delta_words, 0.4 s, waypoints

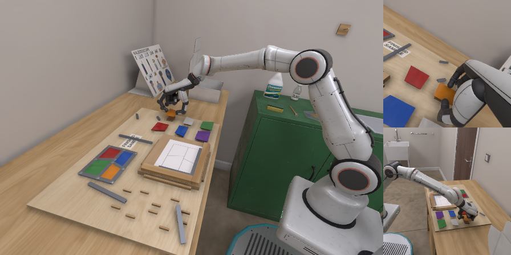R -50 439 857, -4 99 -12, -97 -1 24, 22, tips 24 37 155, 24 97 156, 9 64 89, -15 61 80, -31 60 72. Base. Camera 484, 6 51 86, 99 -12 0

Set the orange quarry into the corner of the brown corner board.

R right 20 up 11 near 143 tipaway 0 close 15t500505498i501494498m500500500r500500500l501500500
